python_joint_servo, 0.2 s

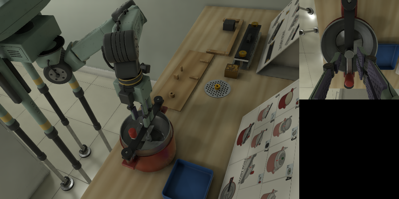R joints -27 114 73 93 -116 -104 26, 664 -202 185, 0 -1 -100, 99 -15 0, 33. Torso joints 611. Base. Camera 912 -608 728, -32 62 -71, 94 30 -16
arm.servo_j([-0.475, 1.988, 1.268, 1.619, -2.019, -1.822, 0.450])
arm.gripper.move(0.033)
torso.move(0.611)
base.move(0.000, 0.000, 0.000)

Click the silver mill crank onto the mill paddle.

arm.servo_j([-0.482, 1.963, 1.281, 1.653, -1.999, -1.800, 0.437])
arm.gripper.move(0.012)
